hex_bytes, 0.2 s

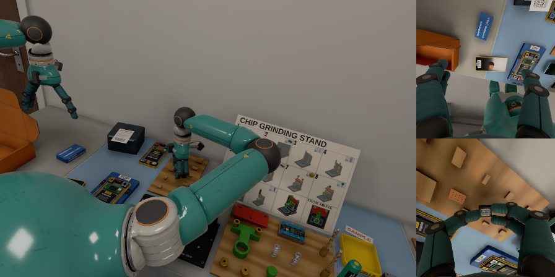R -11 654 760, 0 100 0, 34 0 -94, 16, tips 0 -17 130, 12 16 130, -12 16 131. L -424 445 742, 0 100 0, 99 0 -14, 126, tips 0 75 145, 12 -74 147, -12 -74 147. Base. Camera 687, 8 54 84, 99 -16 0

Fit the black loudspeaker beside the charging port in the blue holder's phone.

703873726801801727FE0800800800800800800800800800800800800800800800000800800800800800800800800800800800800
